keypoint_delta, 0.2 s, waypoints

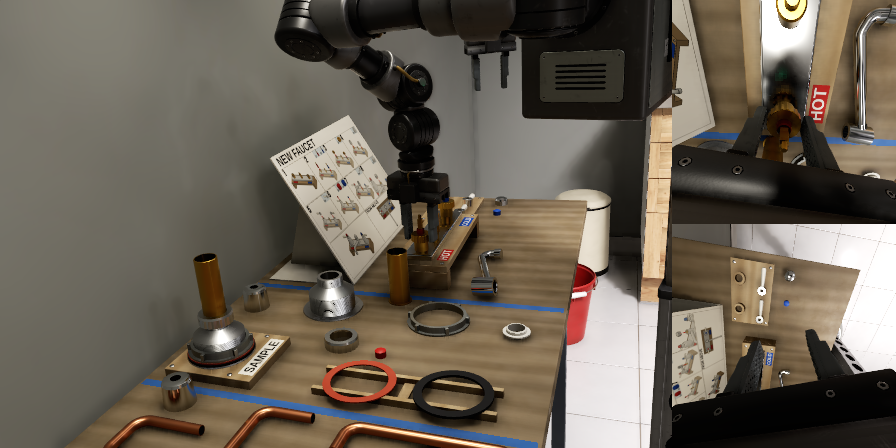R 341 236 1565, 0 100 0, 100 0 -2, 50. L 120 459 1210, 0 100 0, 84 0 -54, 41. Base. Camera 553, -3 33 94, 99 10 0

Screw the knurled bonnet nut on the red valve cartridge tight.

R500500500499500499499500499 L500499500507501495494501504 B500500500
